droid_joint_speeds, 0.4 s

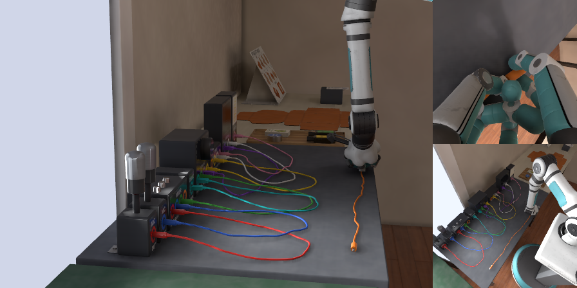R joints 27 66 120 59 -48 80, 348 -330 2, -2 -71 -70, -96 -18 22, 19, tips 0 13 126, 21 -7 149, 13 18 149, 14 -10 105, 22 8 82. Torso joints 813. Base. Camera 407 1730 519, 18 -96 -21, -98 -19 0

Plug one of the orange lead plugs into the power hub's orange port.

[0.00, 0.00, 0.00, 0.00, 0.00, 0.00, 0.87, 0.000, 0.002, 0.004, -0.040, 0.017, -0.021, -0.014, -0.021, -0.010, 0.000, 0.000, 0.000, 0.000, 0.000, 0.000, 0.000, 0.000, 0.000, 0.000]
